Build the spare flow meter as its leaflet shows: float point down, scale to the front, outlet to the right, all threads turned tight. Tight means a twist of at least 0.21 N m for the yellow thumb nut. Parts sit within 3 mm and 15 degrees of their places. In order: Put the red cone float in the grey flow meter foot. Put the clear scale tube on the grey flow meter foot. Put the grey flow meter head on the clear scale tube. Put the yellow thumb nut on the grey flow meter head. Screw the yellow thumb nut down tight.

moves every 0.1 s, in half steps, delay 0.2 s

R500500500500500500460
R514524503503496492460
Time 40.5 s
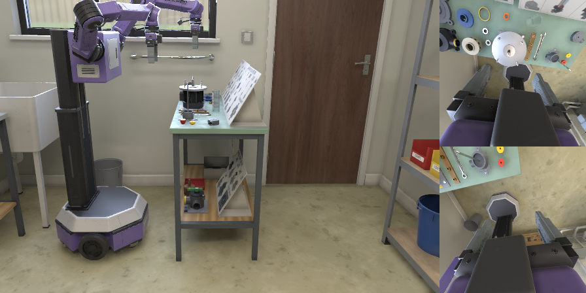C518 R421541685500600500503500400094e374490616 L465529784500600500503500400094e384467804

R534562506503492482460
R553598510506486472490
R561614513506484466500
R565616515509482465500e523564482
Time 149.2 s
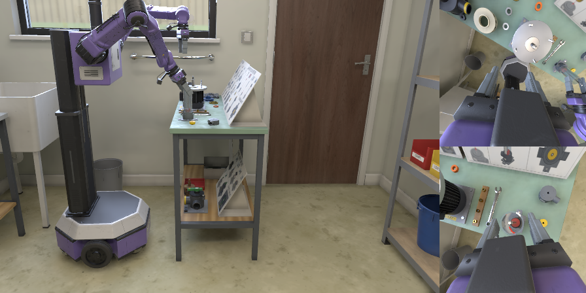C518 R461583716551582526546500411064e415487637 L445537801500600500539500408060e368482833

R578478524487486517500e522520526
R593512515480480523516e544556525
R600534503478478526500e552580528
R593552485478476526500
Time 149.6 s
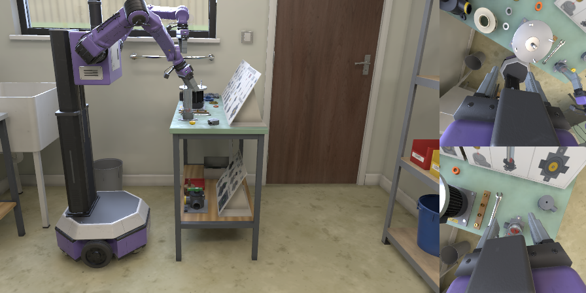C518 R472578719542588523552497415072e417489641 L445537801500600500539500408060e368482833

R581564466480476527500
R566572449480476527500
R553576436478476526500
R539576427478476526500
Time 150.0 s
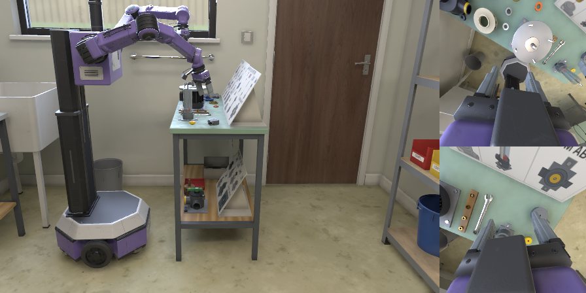C518 R487589715523596516564497424080e425505645 L445537801500600500539500408060e368482833

R528576420478476524500
R520570421480480523500
R513560433483482519500e509560517
R507542454487488513500
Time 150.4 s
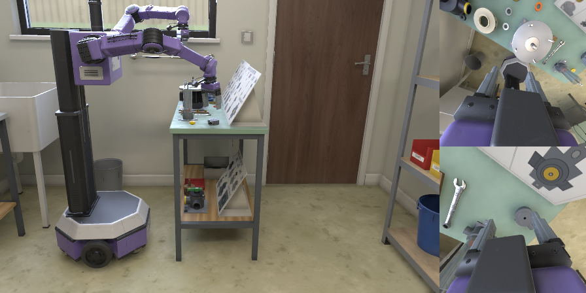C518 R493602702506600505575499434080e429517649 L445537801500600500539500408060e368482833

R502522476
R501508492
hold
hold
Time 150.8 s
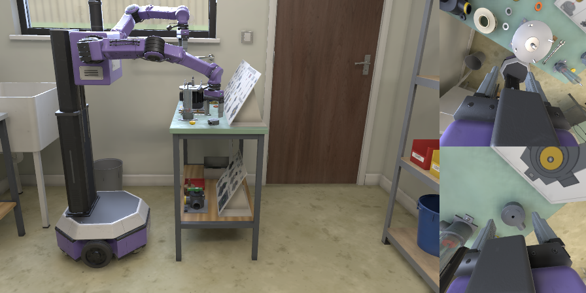C518 R494608696500600500579500438080e430523651 L445537801500600500539500408060e368482833

hold
R500524500
R500548500
R500558500
R502546500
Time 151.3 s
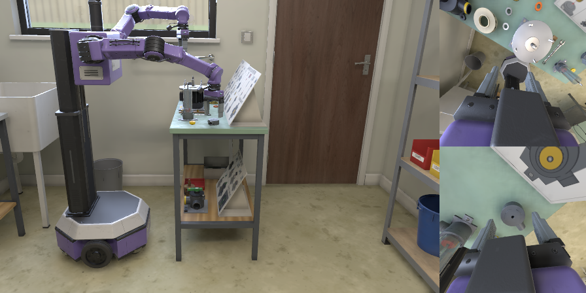C518 R494611696500600500578500438080e430525652 L445537801500600500539500408060e368482833

R500526500
hold
hold
hold
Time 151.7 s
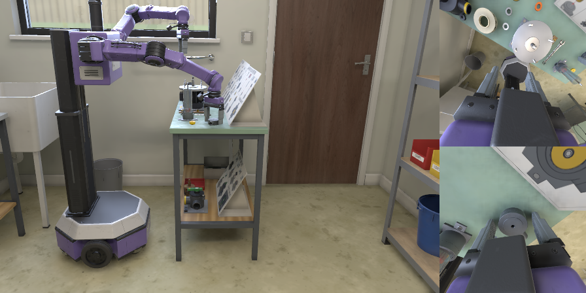C518 R494617696500600500579500438080e430529654 L445537801500600500539500408060e368482833

hold
R500500500500500500460
R500500500500500500460
R500498500500500500460
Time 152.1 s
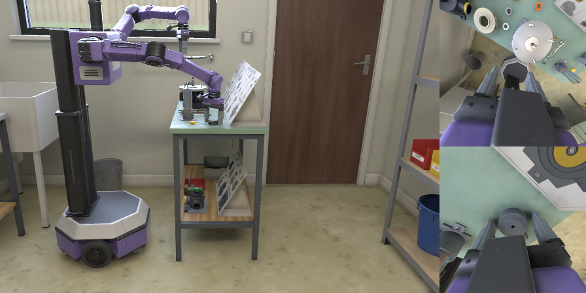C518 R494617696500600500578500438059e430529654 L445537801500600500539500408060e368482833

R500498500500500500490
R500492500500500500490
R494456502500496500490
R490412503500492500500e496442472
R484378505500488500500e493424463
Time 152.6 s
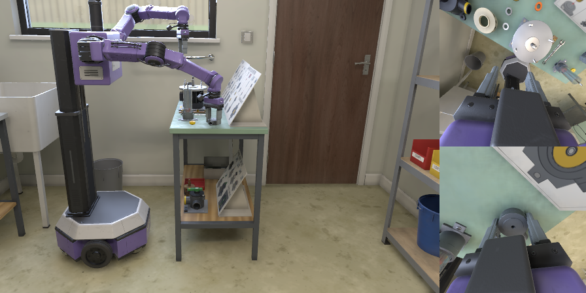C518 R494616696500600500579500438057e430527653 L445537801500600500539500408060e368482833

R480366505500488502500e489426465
R473368510500488502500e484424471
R467372518500488502500e484430477
R454380531500488502500
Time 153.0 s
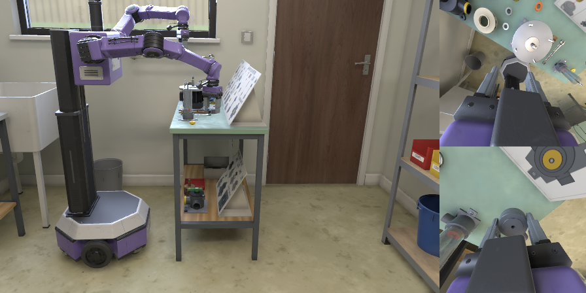C518 R491594697501600500583500444057e428514647 L445537801500600500539500408060e368482833

R441388542500488502500
R428400551500488502500
R416414556500488500500
R403432559498488502500e476446498
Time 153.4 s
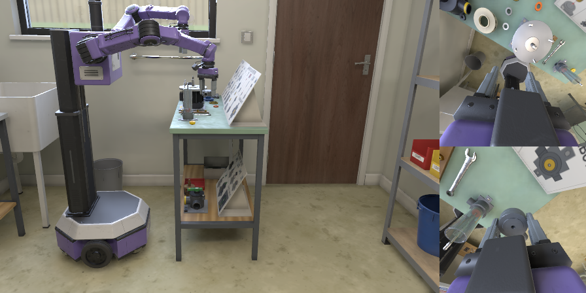C518 R484576702501600500586500449057e424502644 L445537801500600500539500408060e368482833

R398452557498488502500e478456498
R406478547500490502500
R425502535500492502500
R455512519500494502500
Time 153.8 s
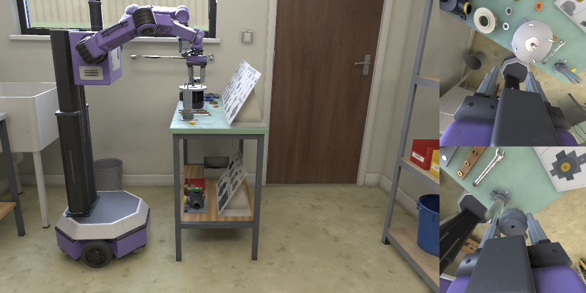C518 R465565713501600500590499456057e420493644 L445537801500600500539500408060e368482833

R479508507
hold
R498500500
hold
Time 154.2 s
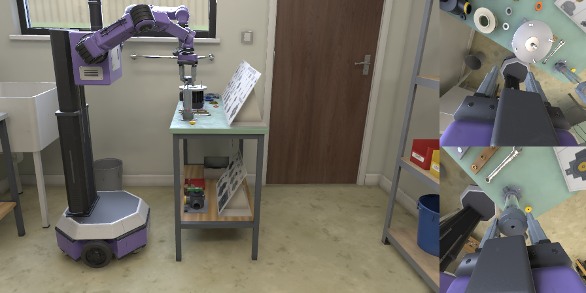C518 R460566715500600499591500458057e420492644 L445537801500600500539500408060e368482833

hold
hold
R500514500
R500526500500498500500
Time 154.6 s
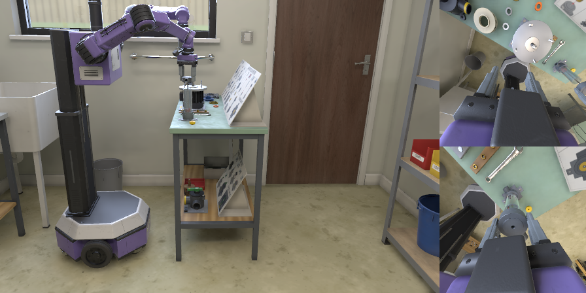C518 R460566715500600499591500459057e420492644 L445537801500600500539500408060e368482833

R500532500
R500522500
R500512500
hold
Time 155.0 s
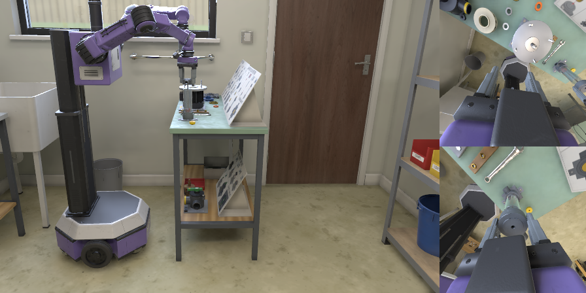C518 R460570715500600499591500459057e421494644 L445537801500600500539500408060e368482833

hold
hold
R500514500
R500526500
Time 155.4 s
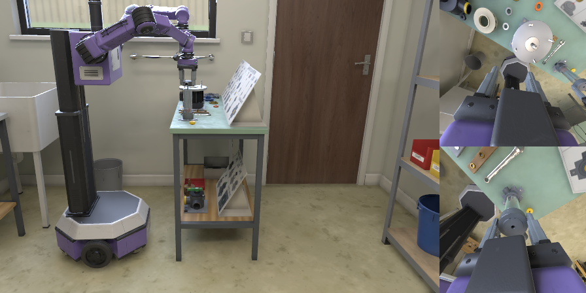C518 R460571715500600499591500459057e421494644 L445537801500600500539500408060e368482833

R500532500e508520497
R500524500e506516496
hold
hold
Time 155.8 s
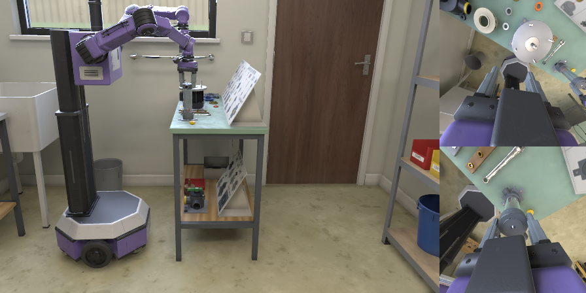C518 R460576715500600499591500459057e422497644 L445537801500600500539500408060e368482833

hold
hold
R502504498
hold
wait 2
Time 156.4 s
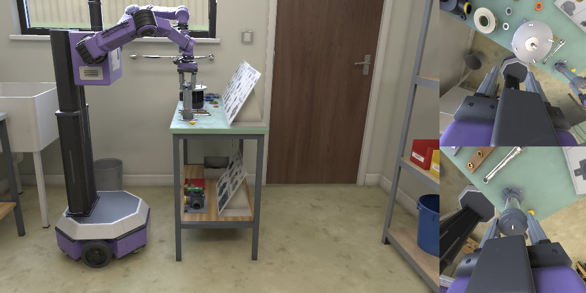C518 R460576715500600500591500459057e422497644 L445537801500600500539500408060e368482833

R502504500
hold
hold
R500504498
R498504498
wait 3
R502504500
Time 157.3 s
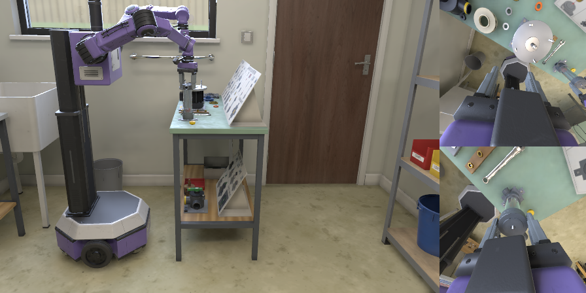C518 R459576715500600500591500459057e422497644 L445537801500600500539500408060e368482833

R502504502
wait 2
R500504500
R498504498
hold
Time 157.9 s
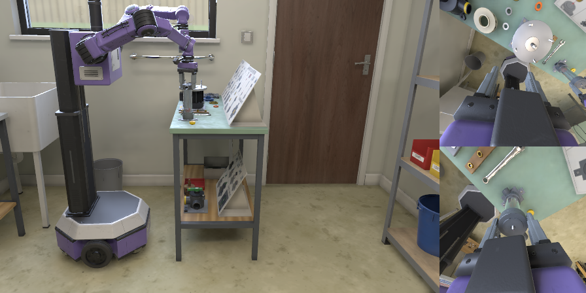C518 R460576715500600500591500459057e422497644 L445537801500600500539500408060e368482833

hold
hold
R500504500
hold
R500504502
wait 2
R502504502
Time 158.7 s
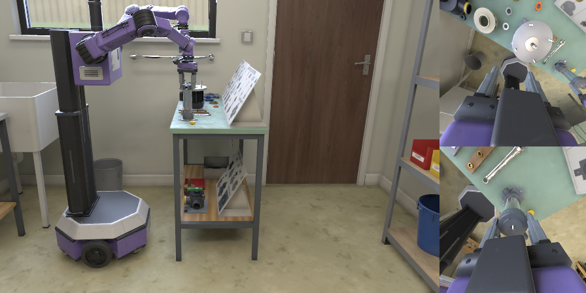C518 R460576715500600500591500459057e422496644 L445537801500600500539500408060e368482833

hold
R502504502
hold
hold
hold
R500504504
hold
hold
R498504502
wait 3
R498504502
R496504500
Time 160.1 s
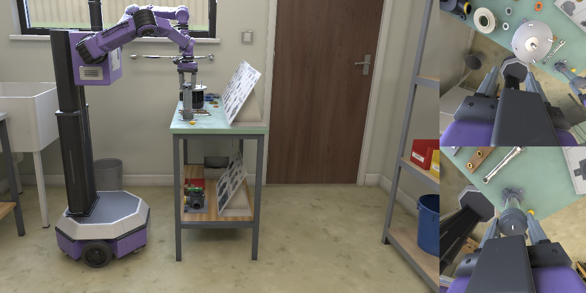C518 R460576715500600500591500459057e422496645 L445537801500600500539500408060e368482833

hold
hold
R498504502500498500500
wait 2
R496504500
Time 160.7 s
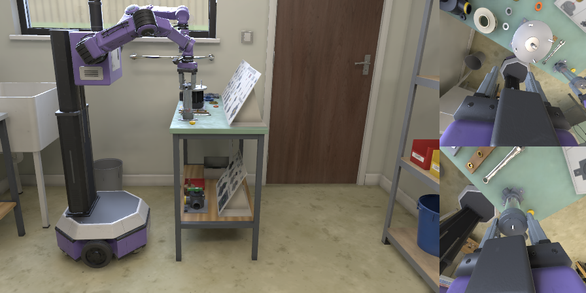C518 R459576715500600500592500460057e422496644 L445537801500600500539500408060e368482833

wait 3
R496504498
R498504498
hold
R498504498
hold
hold
R498504496
hold
R500504496
hold
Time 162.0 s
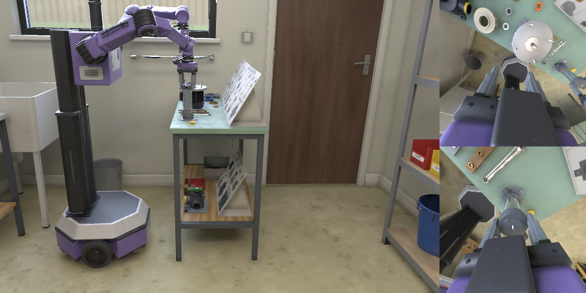C518 R459576715500600500592500460057e422496644 L445537801500600500539500408060e368482833

hold
hold
hold
R502504496
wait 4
R502504498
hold
hold
hold
R502504498
R504504498
hold
hold
R504504500
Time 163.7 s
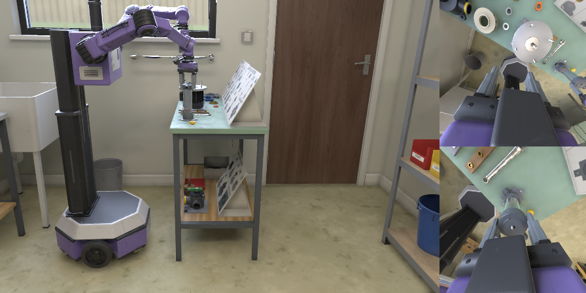C518 R460576715500600500592500460057e422497644 L445537801500600500539500408060e368482833

hold
hold
hold
R502504500
R502504502
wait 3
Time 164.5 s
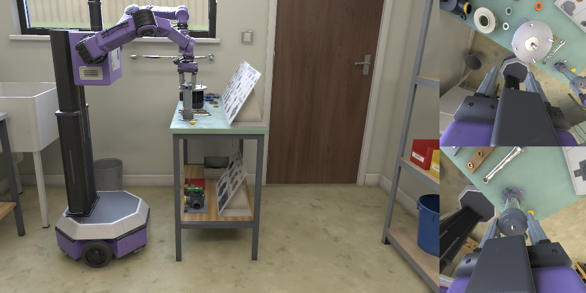C518 R460576715500600500592500460057e422497645 L445537801500600500539500408060e368482833

R502498500
R500494500
hold
R496494500
R496500500
R498504500
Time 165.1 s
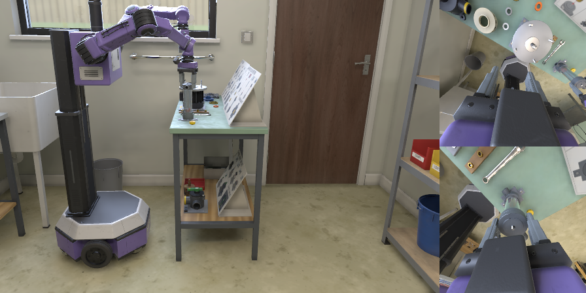C518 R460575715500600500592500460057e422496644 L445537801500600500539500408060e368482833

R500508500
R500508500
hold
hold
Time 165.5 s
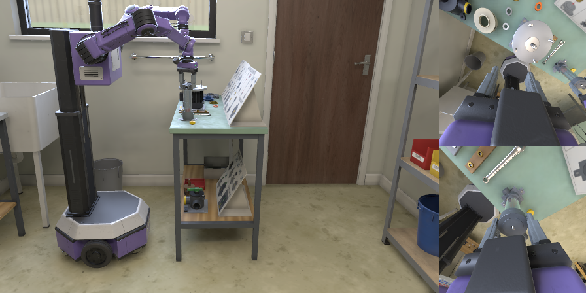C518 R460576715500600500592500460057e422496644 L445537801500600500539500408060e368482833

hold
R500504500
R500510500
R500514500
R500512500
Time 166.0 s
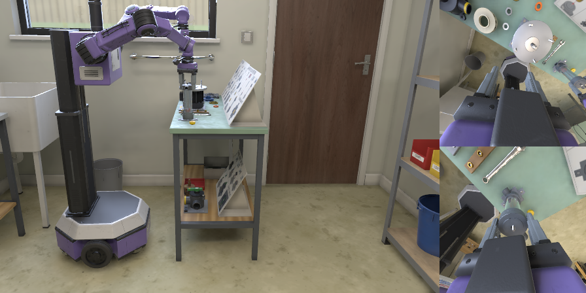C518 R459577715500600500592500460057e422497645 L445537801500600500539500408060e368482833

hold
R498502500
hold
hold
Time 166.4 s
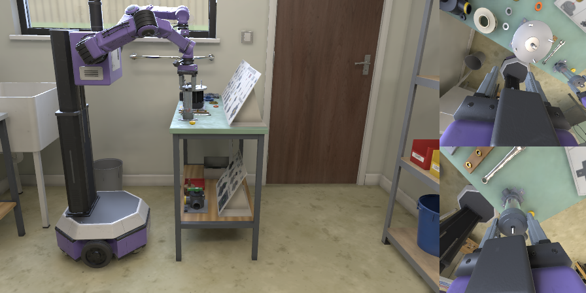C518 R460579715500600500592500460057e422497645 L445537801500600500539500408060e368482833

R500500500500500500517
hold
hold
hold
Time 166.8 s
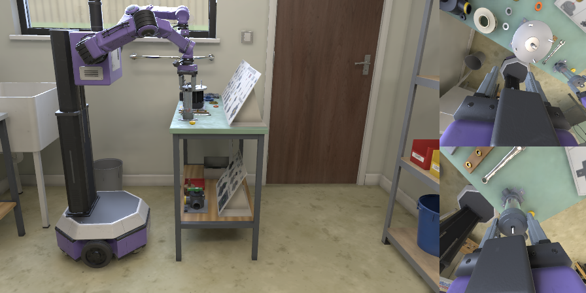C518 R459579715500600500592500460074e422497645 L445537801500600500539500408060e368482833

R498496496
R492476469e491492465
R488460439500498500500e479486436
R491474409500494500500
R498512394500492500472
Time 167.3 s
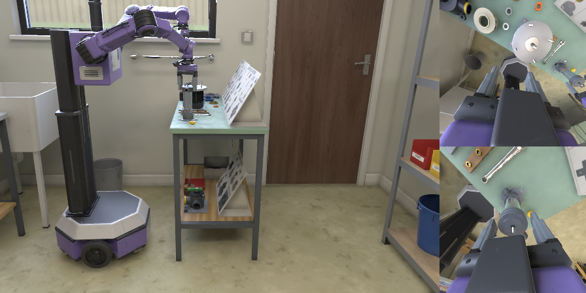C518 R459576711500600500592500460074e421496640 L445537801500600500539500408060e368482833

R510552394500492500500
R519578407500492502500e493548437
R527596430500492502500e505558460
R532606448498492500500e515566481
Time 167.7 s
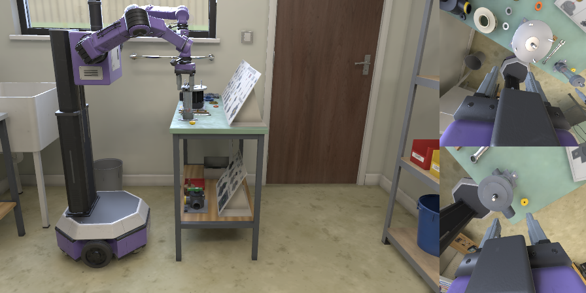C518 R459579695501600500593499464046e417499626 L445537801500600500539500408060e368482833

R536612475
R534610498500496500500
R527594520
R516574529
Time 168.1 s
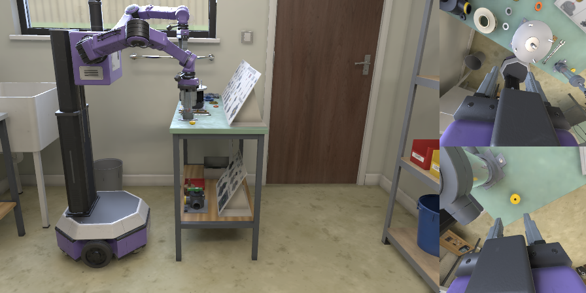C518 R465598687500600500595500468046e421510625 L445537801500600500539500408060e368482833

R506542525500500498500
hold
R500502504
hold
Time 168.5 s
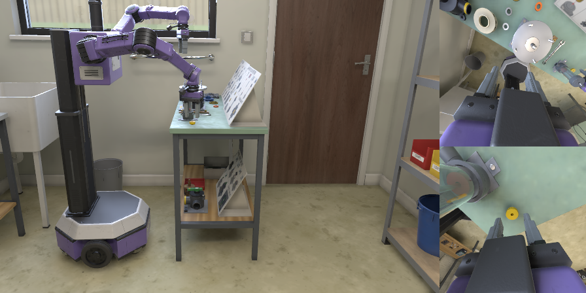C518 R467610691499600500595501469046e424515631 L445537801500600500539500408060e368482833

hold
R500520500
R500538500e506526504
R498546500
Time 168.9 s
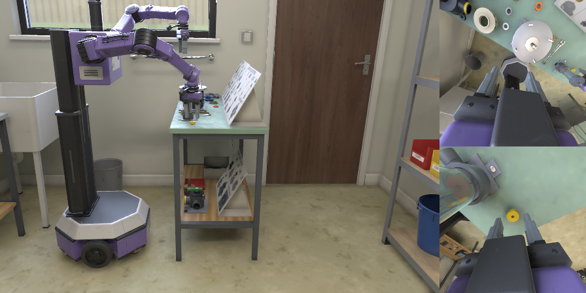C518 R467610691500600500595500469046e424515631 L445537801500600500539500408060e368482833

R500536500
R500520500
hold
hold
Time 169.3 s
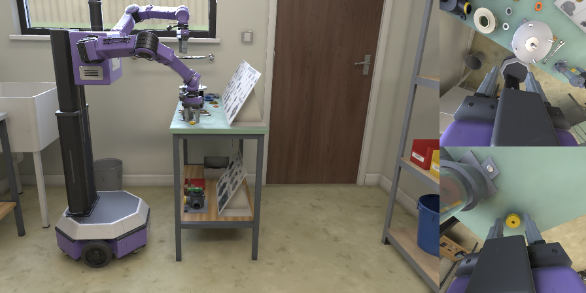C518 R467617691500600500595500469046e425520632 L445537801500600500539500408060e368482833

R500500500
hold
R500500500500500500460
R500500500500500500460
R500500500500500500462
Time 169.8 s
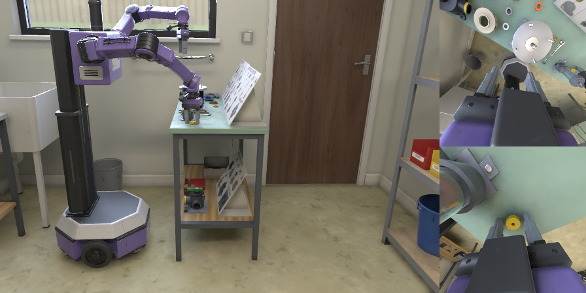C518 R467617691500600500595500469038e425520632 L445537801500600500539500408060e368482833

hold
R502492500500498500500
R512458497500486500500
R524416496500470500500
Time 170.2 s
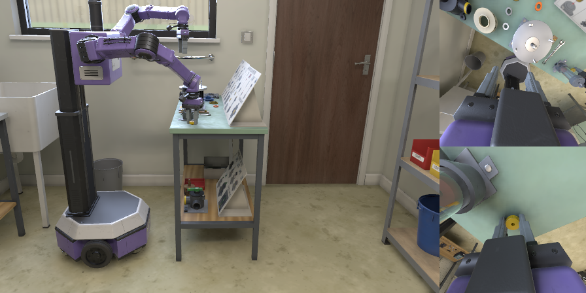C518 R467617691500600500595500469028e425520632 L445537801500600500539500408060e368482833

R538386495500460500500e489460487
R544380499500456500500e492466495
R545380511500456500500e497470508
R540382525500456500500e502470522
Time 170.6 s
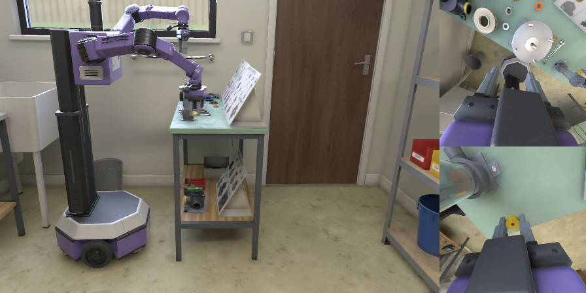C518 R474598690500600500600500492028e424514630 L445537801500600500539500408060e368482833

R527384542498456500500e504468532
R508390555498456500500
R483398569500456500500
R458412575500456500500
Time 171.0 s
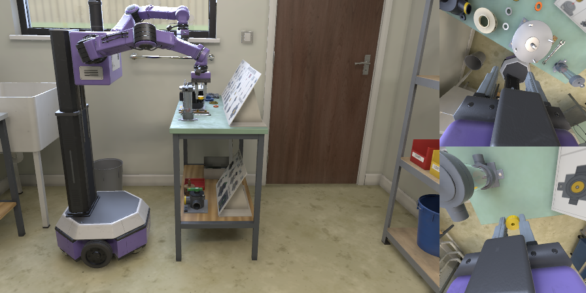C518 R478578698500600500598500519028e424508635 L445537801500600500539500408060e368482833

R434430577500458500500
R419450572500458500500
R420472558500464500500e495482510
R433492543500464502500
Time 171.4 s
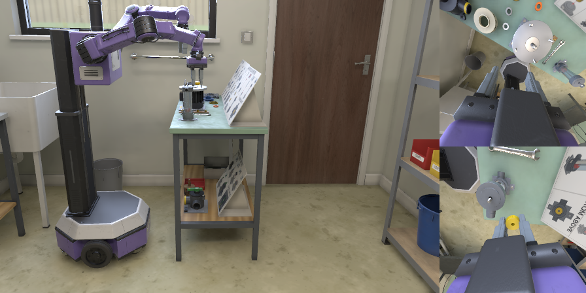C518 R467566711501600500590499544028e423501640 L445537801500600500539500408060e368482833

R458502523500444502500
R481504509500416502500
R496502502500394500500e511538489
R500502500500388500500
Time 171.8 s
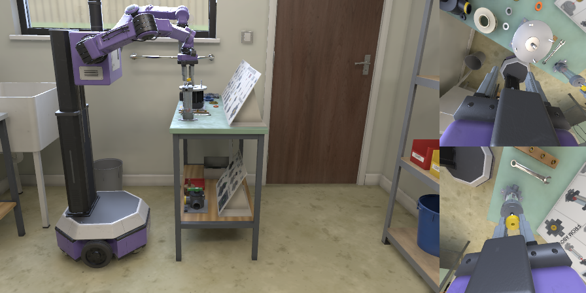C518 R460566715500600500573500568028e423501640 L445537801500600500539500408060e368482833

R500500500500386500500e513546491
R500500500500386500500
R500500500500386500500
R500502500500386500500e508540497
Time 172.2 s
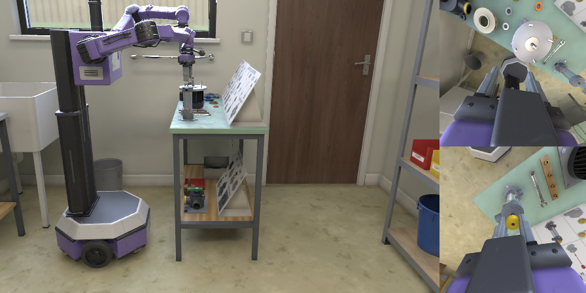C518 R460566715500600500505500600028e425509639 L445537801500600500539500408060e368482833

R500500500500386500500
R500500500500386500500e506544496
R500500498500386500500
R500500500500392500500
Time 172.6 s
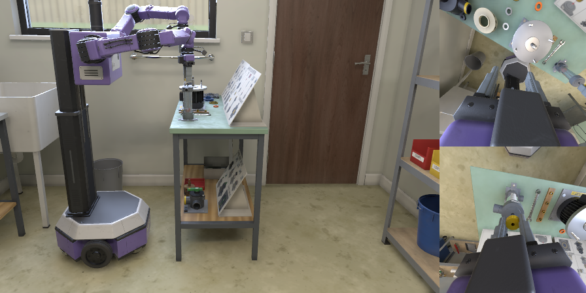C518 R460566715500600500447500585028e427515638 L445537801500600500539500408060e368482833

R500500500500424500500e504528502
hold
R500500500500490500500
hold
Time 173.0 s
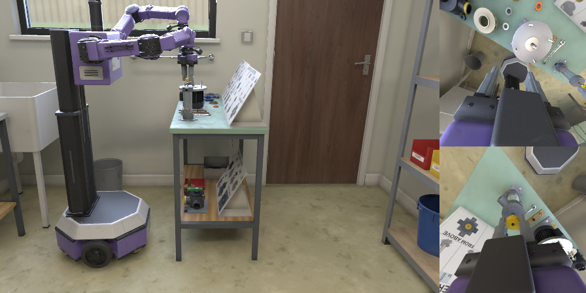C518 R460566715500600500412500548028e427521638 L445537801500600500539500408060e368482833

hold
R498504500
R500508500
R500512500500498500500
R500512500
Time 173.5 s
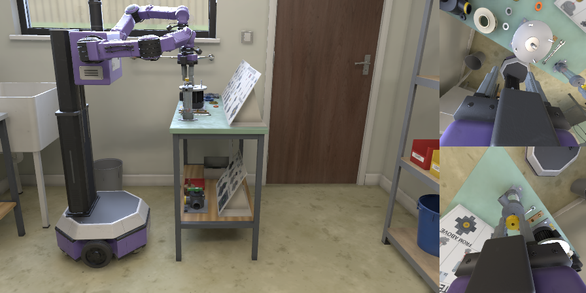C518 R460567715500600500412500548028e427521638 L445537801500600500539500408060e368482833

R498510500
hold
hold
hold
